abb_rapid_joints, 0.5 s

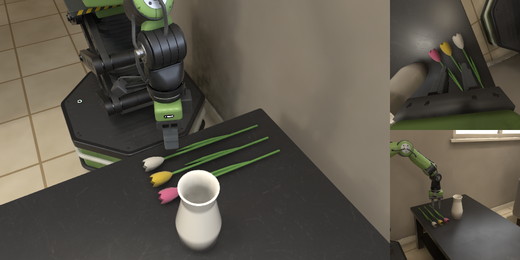R joints 2 76 -10 68 -13 36 -68, 518 -49 561, 0 0 -100, -94 34 0, 32. Torso joints 49. Camera 962 -211 1079, -61 30 -73, 45 89 -1
MoveAbsJ [2.3,75.6,-10.3,68.3,-12.6,35.7,-67.7], vmax, fine, tool0;
g_MoveTo 32.0;
Set_torso [48.8];

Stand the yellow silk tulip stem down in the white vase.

MoveAbsJ [0.9,84.0,-13.5,57.8,-17.1,36.9,-80.0], vmax, fine, tool0;
